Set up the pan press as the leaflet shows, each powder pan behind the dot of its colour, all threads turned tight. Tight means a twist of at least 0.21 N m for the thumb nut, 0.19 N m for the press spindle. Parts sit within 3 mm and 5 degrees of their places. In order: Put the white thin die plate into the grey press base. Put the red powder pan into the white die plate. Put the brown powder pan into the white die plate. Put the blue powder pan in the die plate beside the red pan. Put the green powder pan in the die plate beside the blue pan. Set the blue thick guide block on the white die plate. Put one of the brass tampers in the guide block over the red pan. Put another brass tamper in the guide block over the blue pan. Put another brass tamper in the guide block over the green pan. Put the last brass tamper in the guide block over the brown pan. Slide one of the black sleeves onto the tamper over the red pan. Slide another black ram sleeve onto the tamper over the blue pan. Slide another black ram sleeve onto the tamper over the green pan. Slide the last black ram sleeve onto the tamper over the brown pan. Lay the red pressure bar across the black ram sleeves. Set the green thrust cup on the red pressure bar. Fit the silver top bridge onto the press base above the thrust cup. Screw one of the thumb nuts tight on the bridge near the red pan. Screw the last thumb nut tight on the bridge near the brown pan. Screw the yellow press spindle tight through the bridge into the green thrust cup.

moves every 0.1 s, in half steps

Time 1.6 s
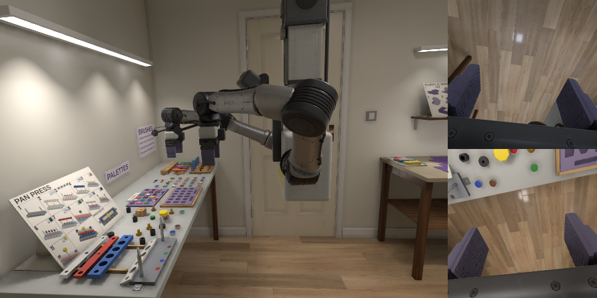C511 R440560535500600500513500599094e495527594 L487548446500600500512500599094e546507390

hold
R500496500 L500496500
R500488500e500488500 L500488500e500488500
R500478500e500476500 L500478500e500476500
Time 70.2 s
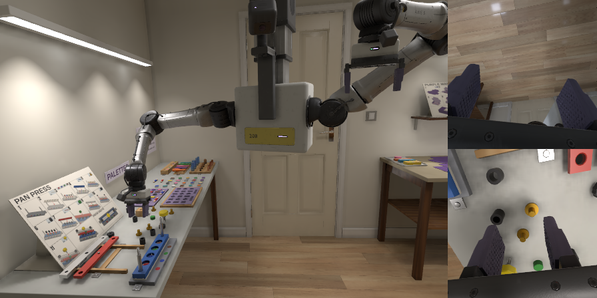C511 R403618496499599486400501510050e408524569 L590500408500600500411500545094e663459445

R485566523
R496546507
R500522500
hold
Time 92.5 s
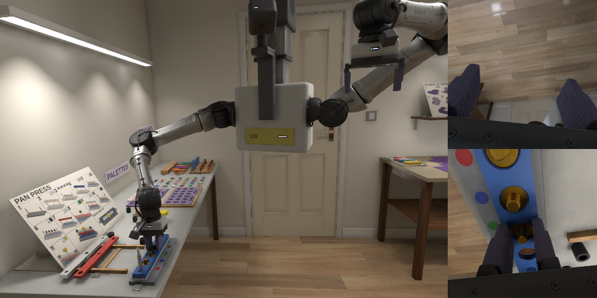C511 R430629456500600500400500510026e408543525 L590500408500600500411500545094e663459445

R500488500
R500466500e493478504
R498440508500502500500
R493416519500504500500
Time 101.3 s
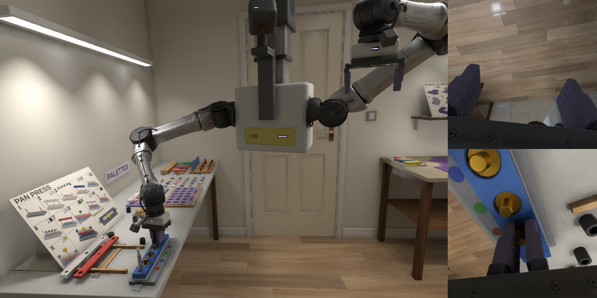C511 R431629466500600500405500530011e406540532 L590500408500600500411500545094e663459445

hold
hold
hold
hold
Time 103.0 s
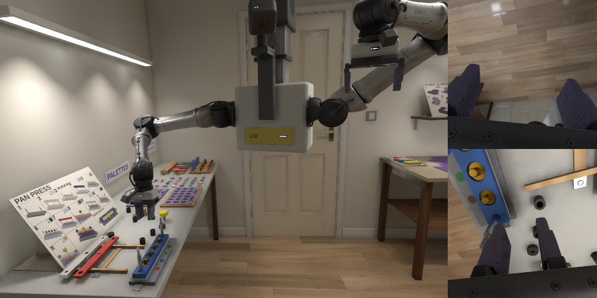C511 R416611477498599489401500516034e405528554 L590500408500600500411500545094e663459445

R465576527491488502500
R481574515494492500500
R492560506
R498540501498498499500
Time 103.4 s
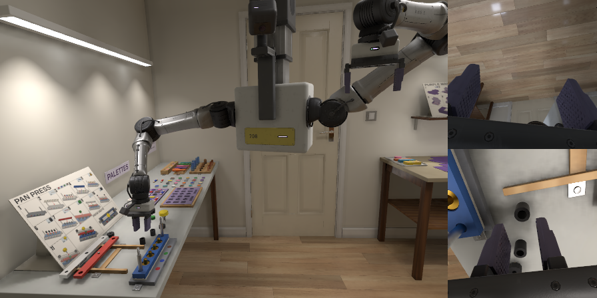C511 R411624481499599485401500511034e405532554 L590500408500600500411500545094e663459445

hold
hold
hold
R501500498
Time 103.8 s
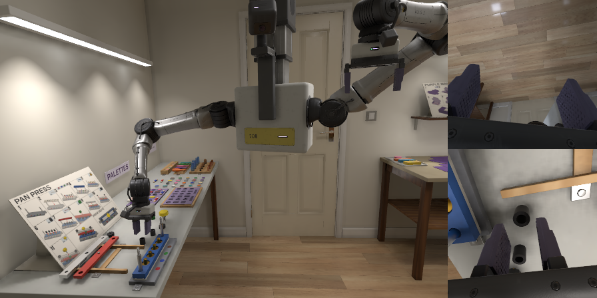C511 R411628481499599484400501510034e405532553 L590500408500600500411500545094e663459445

R501508498
R500524500
R500534500
R500534500
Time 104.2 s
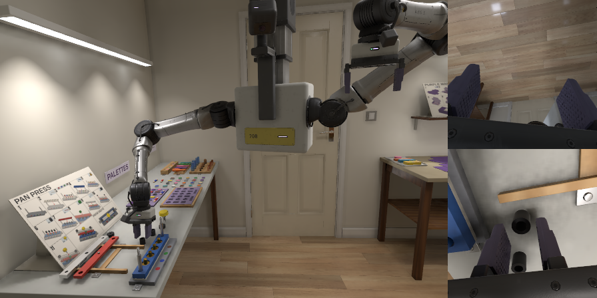C511 R411633481499599484400501510034e405534551 L590500408500600500411500545094e663459445

R500524500
hold
hold
hold
R500500500499500502482
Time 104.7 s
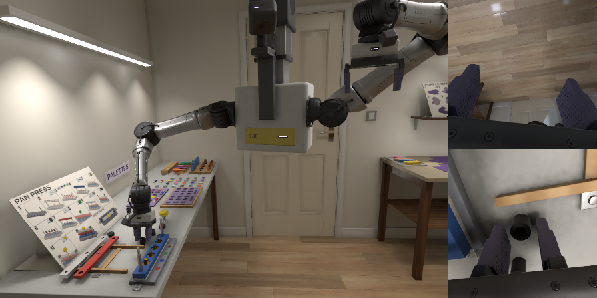C511 R411635481499599484400501510034e406536550 L590500408500600500411500545094e663459445

hold
hold
hold
hold
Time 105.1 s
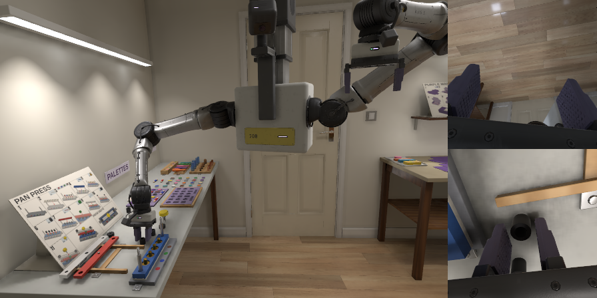C511 R411635481498599484400500510027e406536550 L590500408500600500411500545094e663459445

hold
hold
hold
R500488500
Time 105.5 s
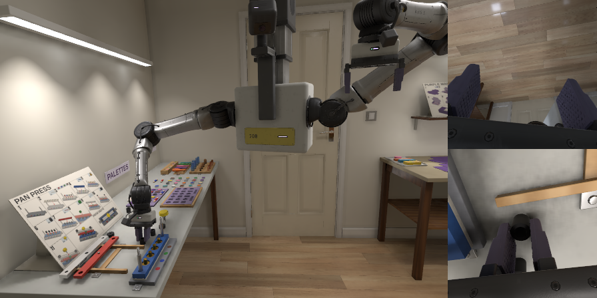C511 R411635481498599484400500510021e406536550 L590500408500600500411500545094e663459445

R501468498
R505448483
R515434461
R524432438e494484469
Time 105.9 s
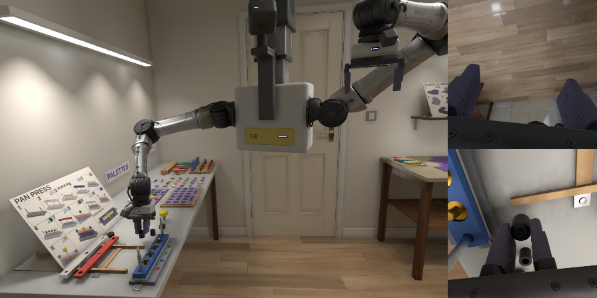C511 R413623476498599484401500510021e405533551 L590500408500600500411500545094e663459445

R531438421
R535450412
R537460409
R537468407
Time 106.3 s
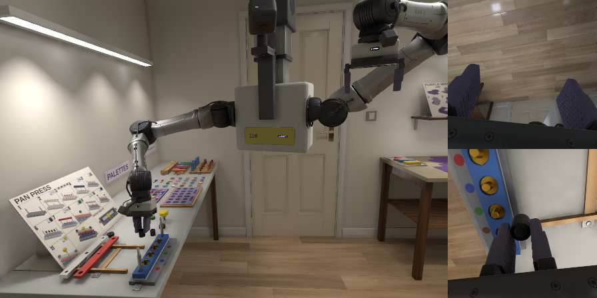C511 R420613457498599484400500510021e404533539 L590500408500600500411500545094e663458445

R538474403
R536494410
R530516423e517518420
R521534448e516516438
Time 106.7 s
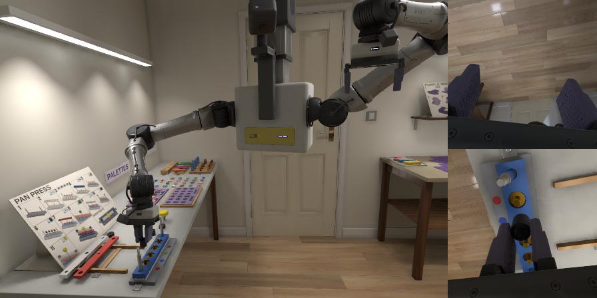C511 R427614440498599484400500510021e407536521 L590500408500600500411500545094e663458445

R512544474e512518464
R502538494e508520486
R500520500
hold
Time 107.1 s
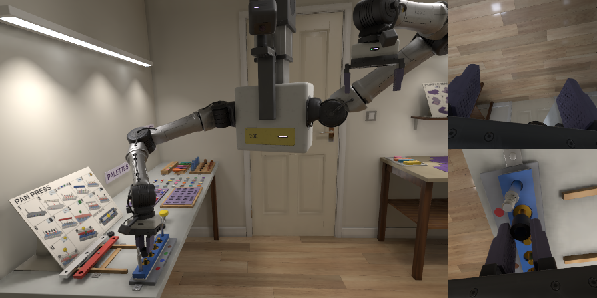C511 R428620438498599484400500510021e409539516 L590500408500600500411500545094e663459445

hold
R499500502
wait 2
R500508500
R500514500
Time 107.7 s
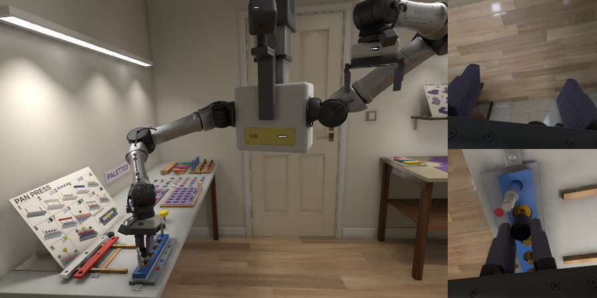C511 R428620438498599484400500510021e409539516 L590500408500600500411500545094e663459445

R500518500
R500518500
R500518500
R500518500
